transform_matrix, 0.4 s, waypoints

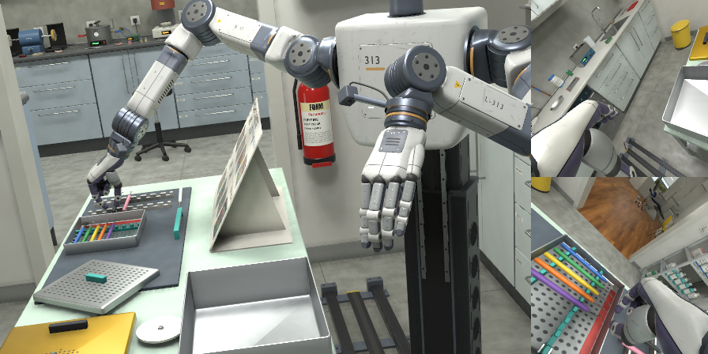R 250 -754 68, -15 0 -99, 54 -84 -8, 5, tips 15 32 124, 15 61 125, 7 44 73, -10 40 66, -21 39 60. L 614 165 248, 0 0 -100, -100 0 0, 96, tips 15 12 123, 21 -106 124, 4 -106 125, -13 -107 122, -28 -104 102. Base. Camera 1487 538 631, -80 -52 -30, -51 85 -11
right matrix: 0.827 0.544 -0.146 0.250 0.549 -0.836 -0.001 -0.754 -0.123 -0.079 -0.989 0.068; gripper: 0.005; thumb: 0.015 0.032 0.124; index: 0.015 0.061 0.125; middle: 0.007 0.044 0.073; ring: -0.010 0.040 0.066; little: -0.021 0.039 0.060
left matrix: 0.001 -1.000 0.000 0.614 -1.000 -0.001 0.000 0.165 0.000 0.000 -1.000 0.248; gripper: 0.096; thumb: 0.015 0.012 0.123; index: 0.021 -0.106 0.124; middle: 0.004 -0.106 0.125; ring: -0.013 -0.107 0.122; little: -0.028 -0.104 0.102
base: 0.000 0.000 0.000

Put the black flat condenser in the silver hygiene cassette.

right matrix: 0.752 0.528 -0.394 0.156 0.614 -0.779 0.128 -0.833 -0.239 -0.338 -0.910 0.059; thumb: 0.015 0.033 0.124; index: 0.015 0.061 0.126; middle: 0.007 0.043 0.074
